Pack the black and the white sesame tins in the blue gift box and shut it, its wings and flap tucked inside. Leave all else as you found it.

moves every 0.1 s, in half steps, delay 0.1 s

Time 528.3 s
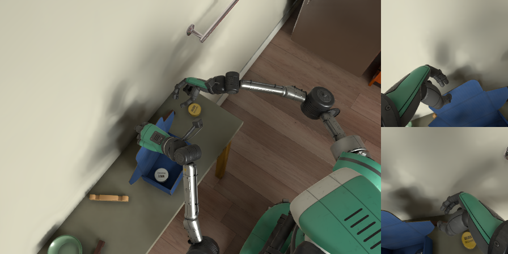C568 R485815409438564455441500581027t515526624i524568625m506568626r490540566l479539560e611809401 L463793365468590528579542456022t515471624i523434625m506435625r490460567l478460559e506806268

L500528500t500497500i500503500m500504500
L500520500500498500500t499497500i500503500m500504500
Li500503500m500504500
Lt500497500i500504500m500504500
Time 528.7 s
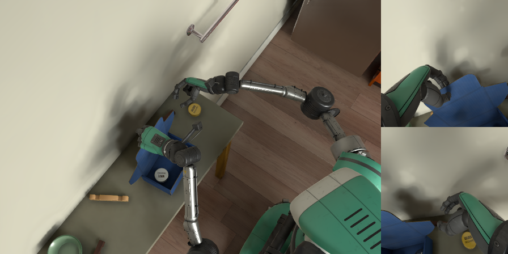C568 R485815409438564455441500581027t515526624i524568625m506568626r490540566l479539560e611809401 L462797365467590528580542456016t515468624i523437625m506439625r490460567l478460559e506808267

Lt500497500m500504500
Lt500497500i500504500m500504500
Lt500497500i500504500m500504500
Lt500497500i500504500m500504500
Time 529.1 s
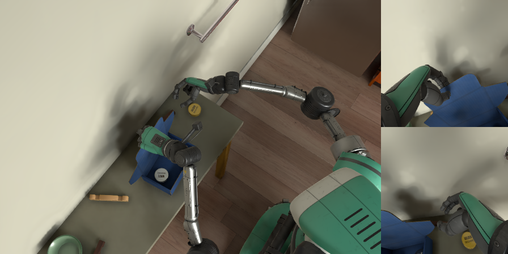C568 R485815409438564455441500581027t515526624i524568625m506568626r490540566l479539560e611809401 L462797365468590528580542456007t515465624i523442625m506444625r490460567l478460559e506808267

Lt500497500i500504500m500505500
Lt500497500i500504500m500505500
Lt500497500i500504500
Lt499500500i500502500m500501499
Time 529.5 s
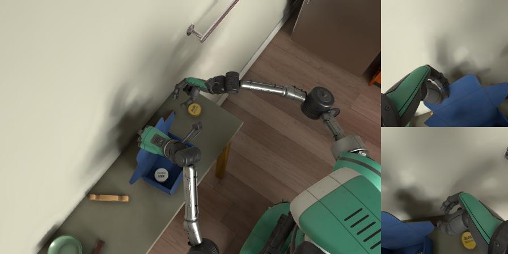C568 R485815409438564455441500581027t515526624i524568625m506568626r490540566l479539560e611809401 L462797365468590528580542456001t515463624i524446625m506448626r490460567l478460559e506808267

Lt500496498i500501499m500502498r500500498
Lt501493498i499501499m500503498r500500497l501500497
Lt501493498
Lt501493498i499502499r500500497
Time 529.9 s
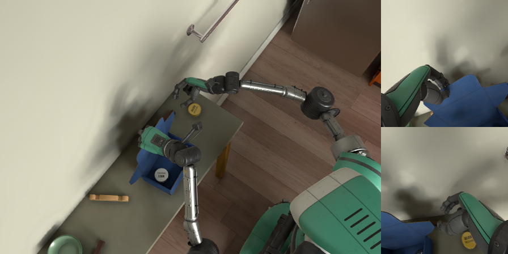C568 R485815409438564455441500581027t515526624i524568625m506568626r490540566l479539560e611809401 L462797365468590528580542456000t515462624i523446625m506448625r490460564l479460557e506808267

L505500496503500507500m499504498r500500497l500500498
L519504489508500517500i500503499l500500498e491520467
L531508482514500526500r500500497l500500498
L536512478516500530500
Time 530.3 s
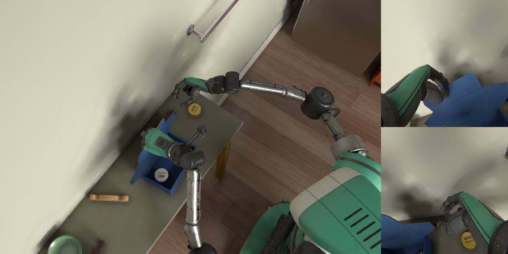C568 R485815409438564455441500581027t515526624i524568625m506568626r490540566l479539560e611809401 L465797363460586532576551458000t515461624i523446625m506448625r490460561l479460555e505810264

L535516480518500531500r500499498l500499498
L531522482518500531500
L528526483515500532500
L527532485515498532500t500496499m500505498r500499498l500499499
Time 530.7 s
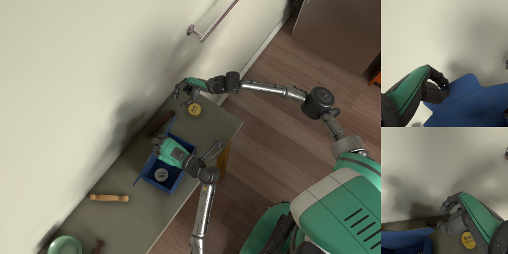C568 R486815409438564455441500581027t515526624i524568625m506568626r490540566l479539560e611809401 L472799359442569543561572467000t515460623i524446625m506447625r490459559l478459553e504819254

L524538485516498530500e508538462
L521546487516500530500e511538462
L517552490515500532500t500499500i499503499m500504498e515542467
L516558491515498532500t500499500i500501500m500501500r500500501e518544473
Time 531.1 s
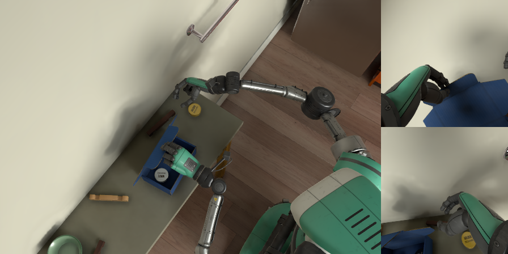C568 R486815409438564455441500581027t515526624i524568625m506568626r490540566l479539560e611809401 L478806356426544551539590478000t516460624i524446625m506447626r490459557l478458552e507830244

L512558493516498530500t500500499i500498500m500499500e519540479
L505556496514500526500t500500499i500497500m500498500e517532485
L500546500511500519500t500501499i500497500m499498499
L497526501505500511500t500502500i500497500m499498500
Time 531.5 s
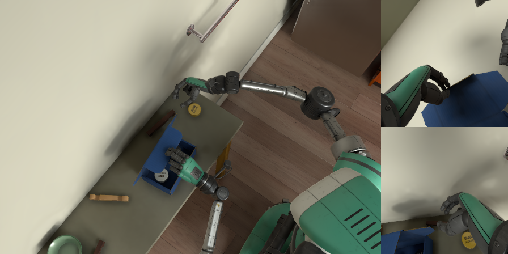C568 R486815409438564455441500581027t515526624i524568625m506568626r490540566l479539560e611809401 L480816355420526554523597488003t515462623i524444625m506443626r490459558l478458552e510836241

L497510501t500508500i500492500m499492499r500500502l500501501
Lt500514501i500489500m500488499r500501505l501503503
Lt500510501i500491500m501488498l501502504
Lm501491499r500501504l500501502
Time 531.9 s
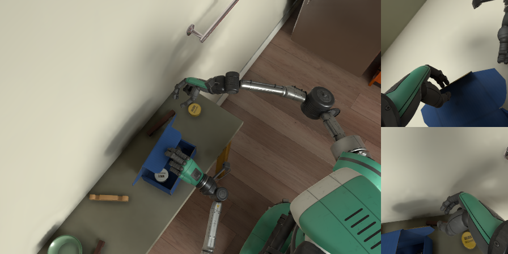C568 R485815409438564455441500581027t515526624i524568625m506568626r490540566l479539560e611809401 L480817355419522554520597489027t515473624i524432626m506431625r490460562l479461555e511837241

Lm501497499l500500502
R500500500 L497500501m500502500r500500502l500500502
Lm500505501r500500502
Li499502499l500500502
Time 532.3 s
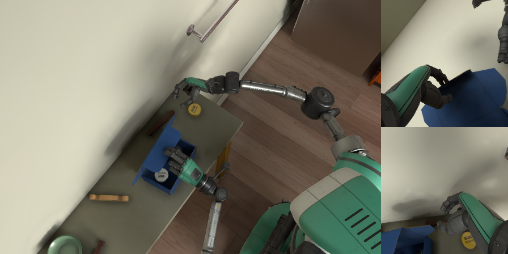C568 R485815409438564455441500581027t515526624i524568625m506568626r490540566l479539560e611809401 L479817355419523554520597489029t515474624i524430626m506429625r490460565l479461557e511837241

L500502500l500500502
Li499502500m500502500
hold
Li500502500m500502499
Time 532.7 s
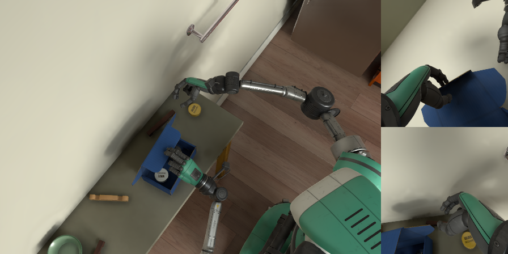C568 R485815409438564455441500581027t515526624i524568625m506568626r490540566l479539560e611809401 L479818355419523554520597489028t515474624i523431625m506431626r490460566l478461559e511837241

L498484496497500493500
L496460492492500483500m500502499
L489442488488500475500
L484436484486500471500e478456497
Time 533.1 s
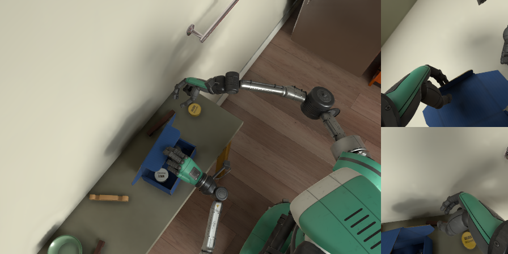C568 R485815409438564455441500581027t515526624i524568625m506568626r490540566l479539560e611809401 L478813354421532553528595485027t515474624i523433625m506432625r490460566l478461559e510836240

L482436473485504468500i500499500
L479442459488510468500i500499500m500499500
L479456449495512468500
L480470448501512467500
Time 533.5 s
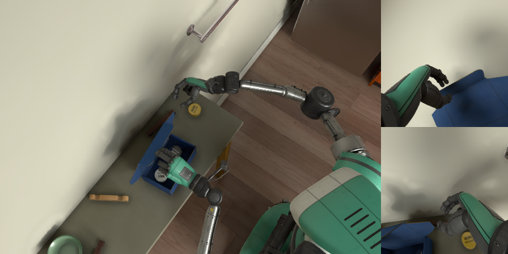C568 R485815409438564455441500581027t515526624i524568625m506568626r490540566l479539560e611809401 L474801347434554552548584474027t515474624i523432625m506433625r490460566l478461559e506826236

L481484456506508466500
L477496466511504466500
L476504474511500466500e502490475
L475508476512498465500e501490481
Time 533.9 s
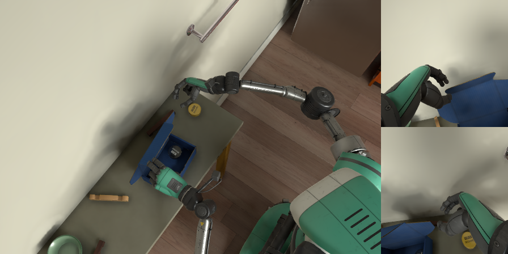C568 R485815409438564455441500581027t515526624i524568625m506568626r490540566l479539560e611809401 L470799339452565558566571475027t515474624i523432625m506432625r490460566l478461559e506822227

L474508478513496466500e503496485
L474510478512496467500
L474508478511496466500
L472514477511496466500
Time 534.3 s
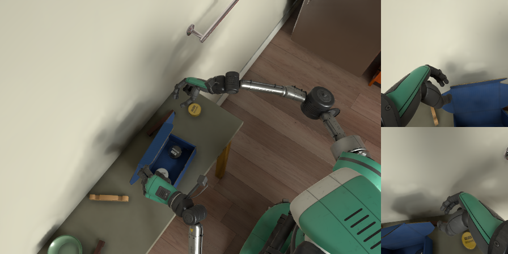C568 R485815409438564455441500581027t515526624i524568625m506568626r490540566l479539560e611809401 L465801334468570564583553483027t515474624i523432625m506432625r490460566l478461559e506821223

L468514476512496467500
L465516477512498467500
L460520473511498466500
L454524472511496466500
